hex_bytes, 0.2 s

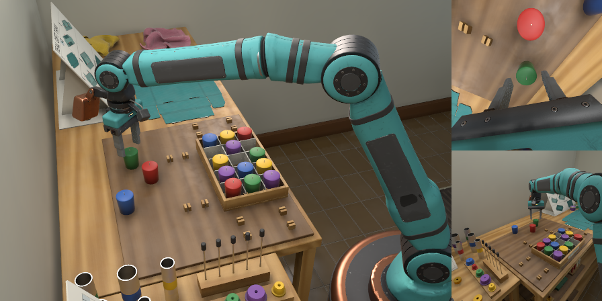R -272 748 1022, 0 100 0, -46 0 -89, 57. Camera 827, -1 60 80, 100 1 0

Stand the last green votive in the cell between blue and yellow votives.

80180386E8008008007BF
